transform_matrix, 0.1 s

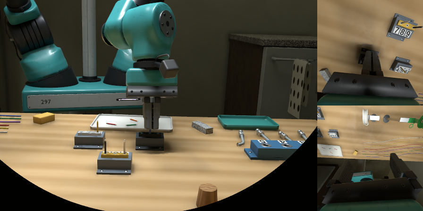R 643 -309 1145, 0 0 -100, 0 -100 0, 94. L 735 57 874, 26 -3 -97, -13 -99 0, 2. Camera 1346 -107 1067, -93 27 -24, 27 96 3
right matrix: 1.000 0.000 0.000 0.643 0.000 -1.000 0.000 -0.309 0.000 0.000 -1.000 1.145; gripper: 0.094
left matrix: 0.957 -0.133 0.257 0.735 -0.129 -0.991 -0.034 0.057 0.259 0.000 -0.966 0.874; gripper: 0.002

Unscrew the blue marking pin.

left matrix: 0.944 0.204 0.259 0.735 0.196 -0.979 0.057 0.062 0.265 -0.003 -0.964 0.874; gripper: 0.000
